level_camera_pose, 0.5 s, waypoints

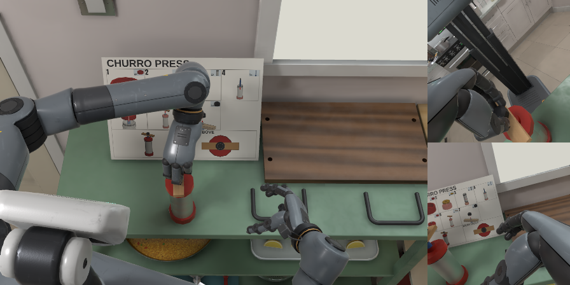R 110 1022 493, -70 65 29, 39 1 92, 88, tips 17 -5 123, 28 99 125, 6 99 125, -13 40 66. L -81 992 580, 0 100 -1, 20 1 98, 19, tips 17 -28 123, 25 -63 125, 6 -65 124, -14 -42 56. Base. Camera 1223, 0 84 55, 100 0 0
R528755373430565529539501592088t500500500i500500500m500500500r500500500 L480748395500600499520501598019t500500500i500500500m500500500r500500500 B500500500

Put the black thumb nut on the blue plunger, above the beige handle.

R527755373430565529539501592088t500501500r500500499 L480744395500600500520501598021t500501500i500499500m500499500r500501501
